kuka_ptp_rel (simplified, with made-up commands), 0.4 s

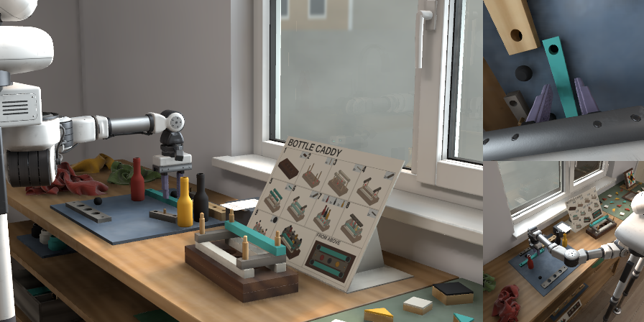R joints -67 92 90 71 88 91 86, 772 326 43, -1 0 -100, -100 1 1, 37. Torso joints 587. Base. Camera -249 -1573 538, 55 82 -18, 83 -56 0

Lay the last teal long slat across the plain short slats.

PTP_REL {A1 -0.02, A2 -1.14, A3 0.90, A4 0.04, A5 0.80, A6 -1.23, A7 0.00}
